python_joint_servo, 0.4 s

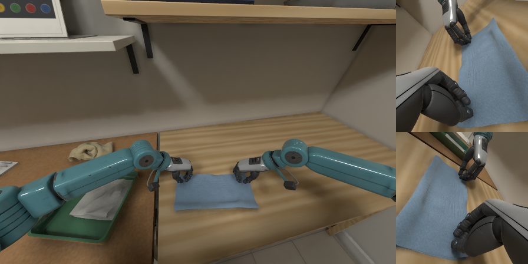R joints 49 72 -52 117 82 -47 -20, 459 -259 16, 1 2 -100, 57 82 3, 4, tips 15 38 124, 21 57 125, 4 57 125. L joints 80 23 -83 93 74 -51 -8, 512 -24 16, 1 -3 -100, -27 96 -3, 5, tips 15 -37 124, 21 -57 125, 4 -57 125. Torso joints 196. Base. Head -12 38. Camera 201 -18 501, 77 -16 -62, -21 -98 0
right.servo_j([0.857, 1.249, -0.915, 2.045, 1.429, -0.817, -0.343])
right.gripper.move(0.004)
right.move_thumb(0.015, 0.038, 0.124)
right.move_index(0.021, 0.057, 0.125)
right.move_middle(0.004, 0.057, 0.125)
left.servo_j([1.401, 0.406, -1.442, 1.619, 1.284, -0.885, -0.135])
left.gripper.move(0.005)
left.move_thumb(0.015, -0.037, 0.124)
left.move_index(0.021, -0.057, 0.125)
left.move_middle(0.004, -0.057, 0.125)
torso.move(0.196)
base.move(0.000, 0.000, 0.000)
head.move(-0.209, 0.664)

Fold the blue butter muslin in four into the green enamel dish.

right.servo_j([0.849, 1.264, -0.913, 2.039, 1.449, -0.808, -0.368])
right.gripper.move(0.009)
right.move_thumb(0.014, 0.033, 0.125)
left.servo_j([1.398, 0.422, -1.438, 1.622, 1.294, -0.885, -0.152])
left.gripper.move(0.007)
left.move_thumb(0.014, -0.034, 0.125)
head.move(-0.212, 0.664)
